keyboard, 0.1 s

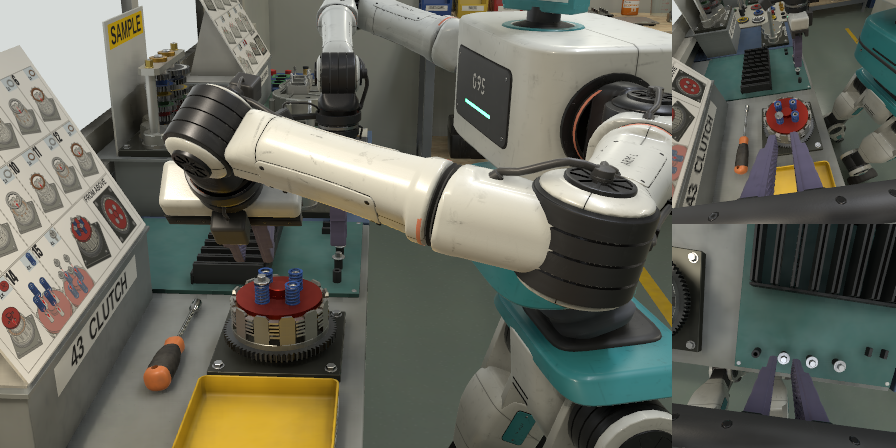R 4 488 1177, 0 100 0, 5 0 100, 22. L -92 352 808, 4 71 70, 100 0 -5, 20. Base. Camera 549, 0 37 93, 100 0 0

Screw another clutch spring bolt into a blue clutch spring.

R> f1
